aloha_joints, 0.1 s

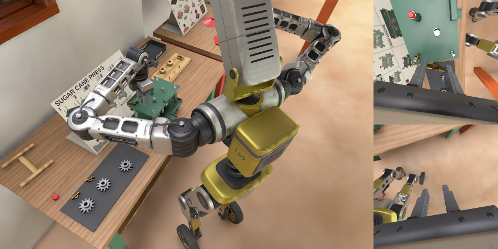R joints 131 77 -113 123 -73 100 20, 331 -320 307, 0 0 -100, 43 -90 0, 30. L joints 83 49 -73 115 -89 103 -19, 394 187 244, 0 0 -100, -100 -9 0, 37. Torso joints 454. Base. Camera -267 455 975, 49 -38 -79, -56 -83 5
[1.443, 0.851, -1.268, 2.005, -1.561, 1.797, -0.338, 0.33, 2.291, 1.345, -1.967, 2.147, -1.278, 1.745, 0.346, 0.27, 0.454, 0.000, 0.000, 0.000]

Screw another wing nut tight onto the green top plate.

[1.552, 0.692, -1.351, 1.914, -1.516, 1.773, -0.114, 0.00, 2.299, 1.342, -1.961, 2.142, -1.269, 1.753, 0.346, 0.27, 0.451, 0.000, 0.000, 0.000]
